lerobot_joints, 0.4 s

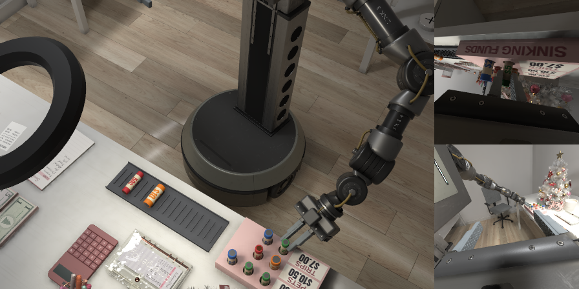R joints 26 49 -36 142 -39 8 -117, 315 -61 367, -3 99 -10, 100 4 5, 110. L joints 3 69 -35 77 -7 10 64, 516 595 74, 79 -20 -59, 24 97 0, 18. Torso joints 800. Camera 993 811 1209, -41 -40 -82, -70 71 0
{"right_j1.pos": 26.3, "right_j2.pos": 48.8, "right_j3.pos": -36.0, "right_j4.pos": 142.4, "right_j5.pos": -38.9, "right_j6.pos": 8.1, "right_j7.pos": -117.1, "right_grip.pos": 100, "left_j1.pos": 3.2, "left_j2.pos": 68.7, "left_j3.pos": -34.7, "left_j4.pos": 77.1, "left_j5.pos": -6.6, "left_j6.pos": 10.2, "left_j7.pos": 64.2, "left_grip.pos": 16, "t1.pos": 799.5}

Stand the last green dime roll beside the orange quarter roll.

{"right_j1.pos": 26.3, "right_j2.pos": 48.8, "right_j3.pos": -36.0, "right_j4.pos": 142.4, "right_j5.pos": -38.9, "right_j6.pos": 8.1, "right_j7.pos": -117.1, "right_grip.pos": 100, "left_j1.pos": 4.1, "left_j2.pos": 66.8, "left_j3.pos": -35.3, "left_j4.pos": 74.5, "left_j5.pos": -6.7, "left_j6.pos": 11.1, "left_j7.pos": 62.7, "left_grip.pos": 0, "t1.pos": 799.6}
